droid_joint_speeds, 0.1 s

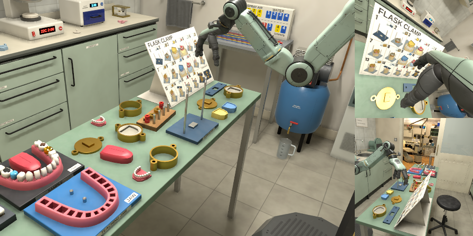R joints -21 22 109 -24 -101 26, 640 143 1059, -1 -4 -100, 96 -29 0, 114, tips 20 -10 148, 30 123 150, 8 123 149, -13 48 79. Torso joints 739. Base. Camera -174 1236 1489, 58 -66 -48, -73 -69 6

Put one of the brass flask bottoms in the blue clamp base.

[0.06, -0.14, 0.05, -0.10, 0.07, 0.12, 0.01, 0.000, 0.000, 0.000, 0.000, 0.000, 0.000, 0.000, 0.000, 0.000, 0.000, 0.000, 0.000, 0.000, 0.000, 0.000, 0.00]
